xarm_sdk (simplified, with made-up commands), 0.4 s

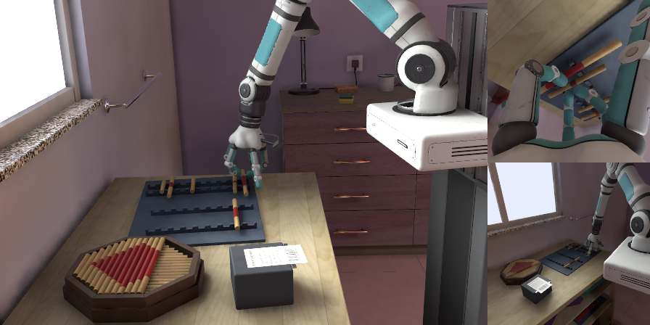R 469 -282 47, 18 -1 -98, 98 -7 18, 18, tips 0 -17 133, 113 -37 129, 10 13 133, -10 13 132, -111 -36 131. Base. Camera 649 1249 588, -11 -94 -31, -99 13 -4
arm.set_servo_cartesian([469.5, -282.3, 47.1, 169.8, -0.2, 85.7])
arm.set_gripper_position(94)
arm.move_thumb(0.0, -17.0, 132.6)
arm.move_index(113.3, -36.8, 128.7)
arm.move_middle(9.8, 13.4, 132.9)
arm.move_ring(-9.9, 13.4, 132.4)
arm.move_little(-111.1, -35.8, 130.9)
base.move(0.0, 0.0, 0.0)

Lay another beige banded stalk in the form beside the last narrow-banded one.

arm.set_servo_cartesian([468.3, -283.0, 32.1, 169.8, -0.2, 85.7])
arm.set_gripper_position(91)
arm.move_thumb(0.0, -17.3, 132.6)
arm.move_index(113.3, -36.8, 128.9)
arm.move_middle(9.7, 13.3, 133.0)
arm.move_ring(-9.8, 13.7, 132.4)
arm.move_little(-113.8, -36.6, 128.1)
